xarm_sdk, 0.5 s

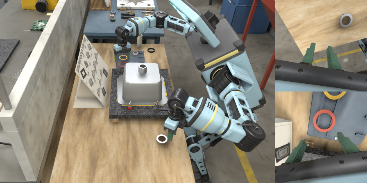R 595 -305 76, -1 2 -100, -90 -44 0, 82. L 371 486 191, 0 0 -100, -53 -85 0, 31. Base. Camera 580 1259 1076, -5 -77 -63, -100 4 3
right.set_servo_cartesian([595.3, -305.4, 76.2, 180.0, 1.1, -63.7])
right.set_gripper_position(637)
left.set_servo_cartesian([371.2, 485.5, 191.2, -179.9, -0.3, -31.8])
left.set_gripper_position(239)
base.move(0.0, 0.0, 0.0)

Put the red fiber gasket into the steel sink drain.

right.set_servo_cartesian([599.2, -341.1, 55.7, 179.8, 0.0, -60.2])
left.set_servo_cartesian([371.0, 485.6, 190.3, -180.0, -0.2, -31.8])
base.move(0.1, -0.1, 0.0)
